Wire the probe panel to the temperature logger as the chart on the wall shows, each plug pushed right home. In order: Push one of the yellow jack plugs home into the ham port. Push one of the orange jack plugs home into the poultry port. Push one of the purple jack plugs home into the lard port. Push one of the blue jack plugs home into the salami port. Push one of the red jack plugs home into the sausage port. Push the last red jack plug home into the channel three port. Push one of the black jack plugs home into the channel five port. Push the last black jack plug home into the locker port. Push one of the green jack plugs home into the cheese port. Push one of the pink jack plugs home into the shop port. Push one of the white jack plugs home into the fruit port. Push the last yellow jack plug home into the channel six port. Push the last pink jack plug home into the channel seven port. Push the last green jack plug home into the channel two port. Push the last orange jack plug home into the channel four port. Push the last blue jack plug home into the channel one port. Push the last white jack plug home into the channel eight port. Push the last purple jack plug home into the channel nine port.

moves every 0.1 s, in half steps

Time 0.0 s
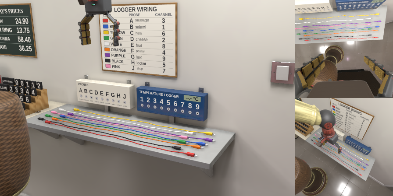C516 R452538559500600500587500450132e365424522

R496496498
B501496500
B503487501
R501498498 B506474502
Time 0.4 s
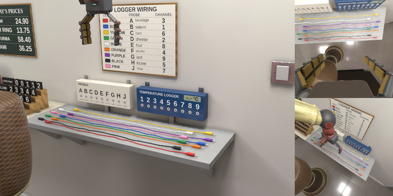C516 R454538558501600500587499450132e367424521

B508461503
B511450503
B512442503
B513438504
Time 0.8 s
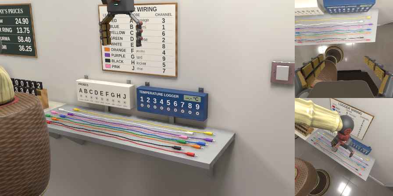C516 R473538553500600500587500451132e387424516

B514437504
B513440504
B512446503
B510454503
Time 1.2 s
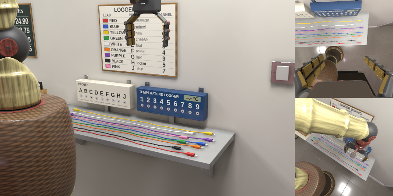C516 R499538546500600500588500452132e410424508

B507465502
B504479502
hold
hold
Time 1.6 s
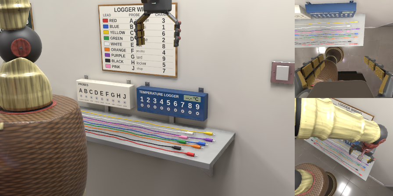C516 R506538544500600500588500453132e419423505

hold
hold
hold
hold
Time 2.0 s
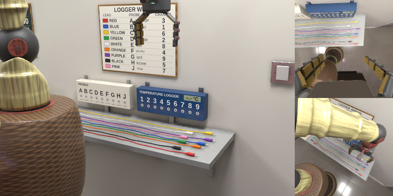C516 R506538545500600500588500453132e420424506

hold
hold
hold
hold
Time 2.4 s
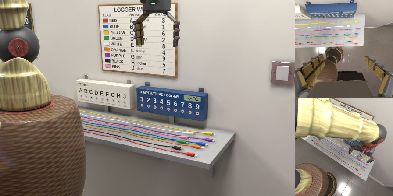C516 R505538544500600500588500453132e420424506

hold
hold
hold
Re500508500
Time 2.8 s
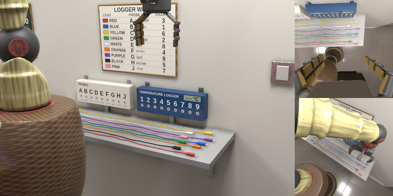C516 R506538545500600500588500453132e420424506

R496494498e498514499
Re496518498
Re496518498
Re496522498
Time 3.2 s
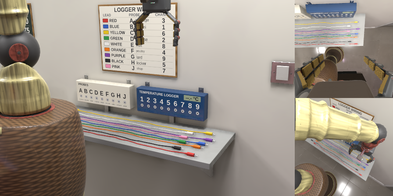C516 R506538544500600500588500453132e418427505

Re496526498
Re495528497
Re495530497
Re495532497
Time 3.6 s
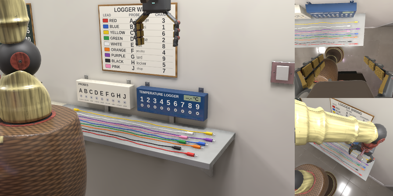C516 R506538544500600500588500453132e416432504

Re495534497
Re495534497
Re496534498
Re496534498
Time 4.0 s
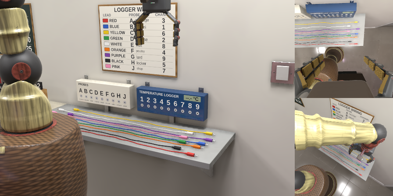C516 R506538544500600500588500453132e414439503

R498496499e498534499
Re498534499
Re498534499
Re498534499
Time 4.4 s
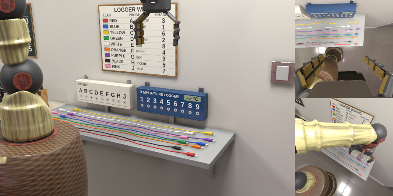C516 R506538545500600500588500453132e412446502

Re500534500
Re500534500
Re500534500
Re500534500
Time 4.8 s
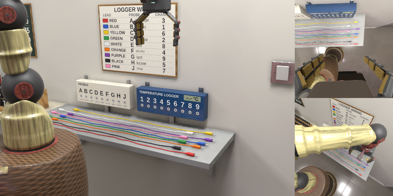C516 R506538544500600500588500453132e411453502

Re502534501
R498498499e502534501
Re504534502
Re502534501
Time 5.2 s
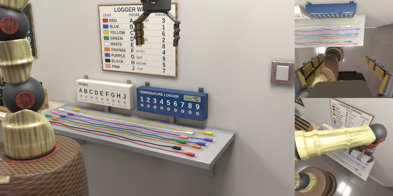C516 R506538545500600500588500453132e411460502

Re502534501
Re504534502
Re504532502
Re504532502
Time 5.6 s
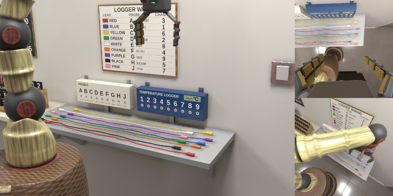C516 R506538544500600500588500453132e411467502

Re504532502
R496500498e505532503
Re505530503
Re505524503
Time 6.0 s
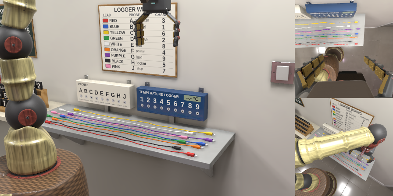C516 R505538544500600500588500453132e411474502

Re505516503
Re505508503
hold
hold
R496500500
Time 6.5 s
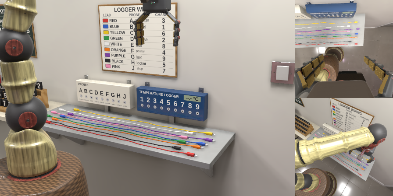C516 R506538544500600500588500453132e411476502

R485500508504500497500
R470500519510500494500
R442500536519500489500
R418500553528500485500
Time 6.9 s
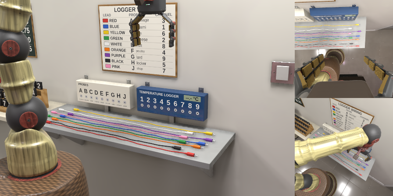C516 R502539547503600504588500453132e403475498

R402500567534500481500
R394502572539500479500
R393504574539500479500
R393504574539500479500
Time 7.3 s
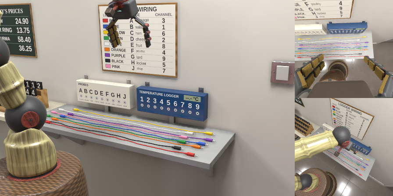C516 R479540564519593531588498452132e380477484

R395504575541498480500
R396502573540498482500
R402502567538498483500
R411502561535498484500
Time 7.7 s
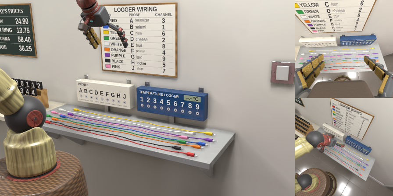C516 R457541579532578553587498451132e370485462

R436502544528498489500
R457500528518498496500
R479498514510498498500
hold
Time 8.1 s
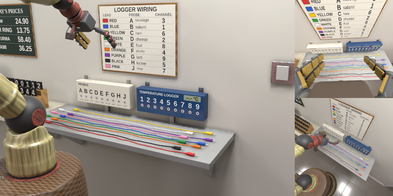C516 R448542586536569563587500451132e373489451

hold
hold
hold
hold
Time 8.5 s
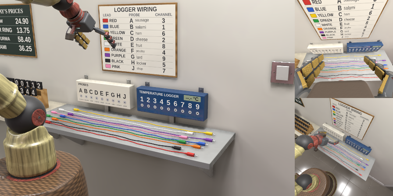C516 R447542586536568564587500451132e373489451

hold
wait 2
R504496497
hold
R502496496
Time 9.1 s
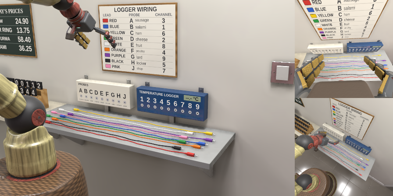C516 R448542586536568564587500452132e373489451

hold
R502498496
R501498498498498499460
R496498509496494498460
R486498524493486496460
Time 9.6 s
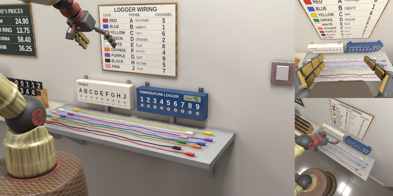C516 R447542587535568564588499453132e373489452

R469498549486474493500
R453500572479462489500
R443514588475454487460
R439534595473448487460
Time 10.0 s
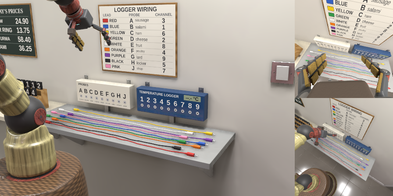C516 R438543600525575561596486477116e385483461

R436566597474446485460
R436594597474446485460
R434616597473448487460
R435624595473448487460
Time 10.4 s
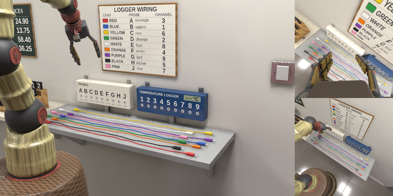C516 R427558619514584553596475513084e396478487

R436630593473446487460
R438628592475446487460
R438628592475446487461
R436628591474446485500
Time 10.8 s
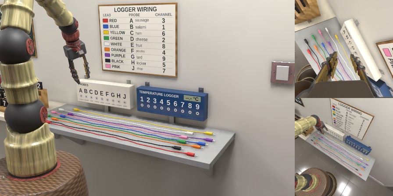C516 R412588642506593536578473557043e400481522

R436630591474448485500
R439626590476450486500
R451618576480456490500
R463606555486466493500
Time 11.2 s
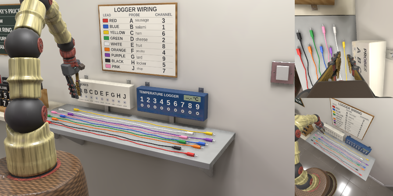C516 R399615661506598519550481585022e396496555

R479578529493480496500
R490546511499490497500
R500516500
R501502498
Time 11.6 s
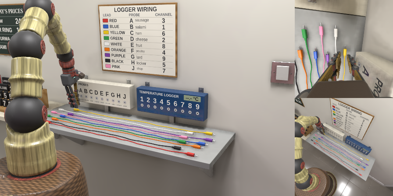C516 R396627665507599515540483590022e394503565

hold
hold
R501498498
hold
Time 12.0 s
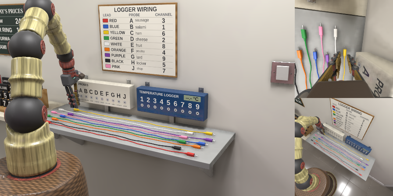C516 R396627666507598516541483590022e394504565

hold
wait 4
R502494496
hold
hold
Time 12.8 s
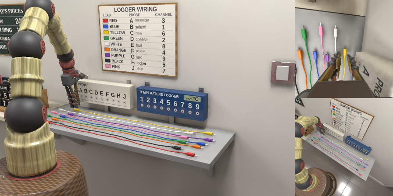C516 R396627665507598516541482590022e395503565

R499496497
hold
R503496504497506501500
R506498505497510501500
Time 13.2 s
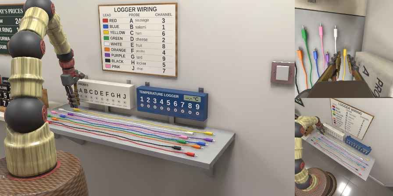C516 R396627666507599515542483589022e394504565

R505508507497510501500
R504518502497508501500
R502524501
R503524499
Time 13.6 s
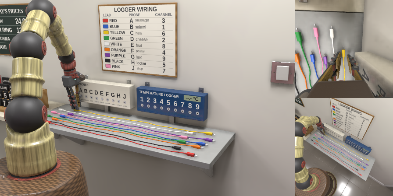C516 R397631667508599513547485587022e395507569

R502518496
R500510496
hold
R501500498
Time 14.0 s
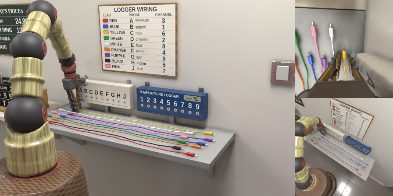C516 R397634667508599513547485587022e395508570

R501500498
hold
R501500498500500500478
hold
hold
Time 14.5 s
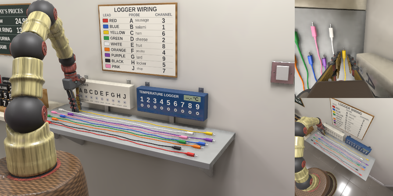C516 R397634667507599513547485587022e395508570

hold
hold
hold
hold
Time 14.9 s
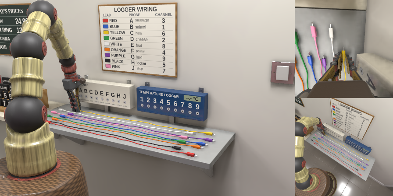C516 R397634667507599513547485587012e395508570

hold
hold
hold
hold
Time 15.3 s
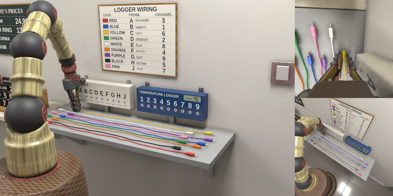C516 R397634667507599513547485587011e395508570

hold
R503480495502510501500
R507458490501520503500
R513426484500538504500
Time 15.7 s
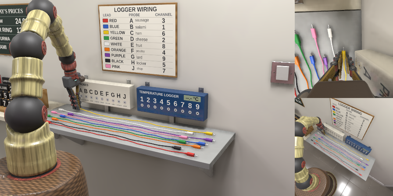C516 R397631667508599513553485583011e395506568

R518410478499554506500
R520424474498566508500
R522450473496572507500
R524476474496576507500
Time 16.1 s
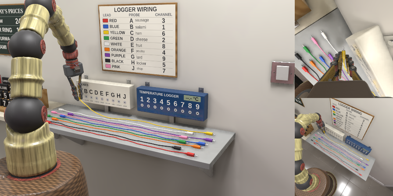C516 R402616661507599508588490546011e397500562

R524490474498576508500
R523496471497574510500
R522496469498574508500
R523496471498574508500
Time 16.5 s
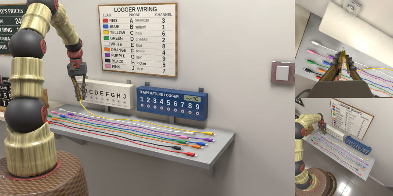C516 R406616656504600504600496493011e400499560

R521496475498570508500
R521496484499560506500
R521496490498548504500
R514496498498528504500
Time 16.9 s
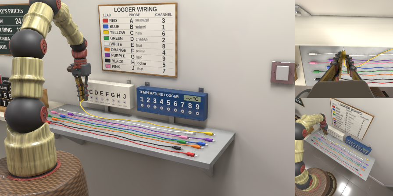C516 R411615653501600501589500455011e402498559

R508496502499512502500
R504498500500504500500
R501496498
hold
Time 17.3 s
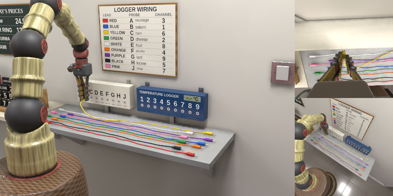C516 R411616654501600501588500452011e403499560

hold
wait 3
R506496505
R510496512
R512496513
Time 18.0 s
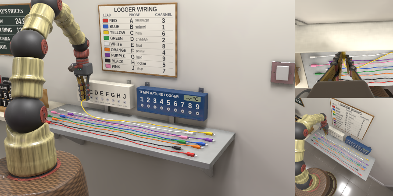C516 R412615656501600501588500452011e403499561

R507498508
R504498504
R504496504503500499500
hold
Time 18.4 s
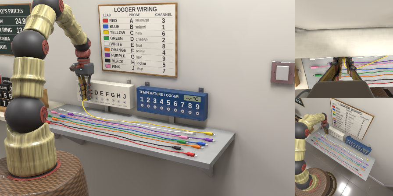C516 R413616657501600501588500452011e404501562

hold
hold
R505494507
R509494513
R512492517
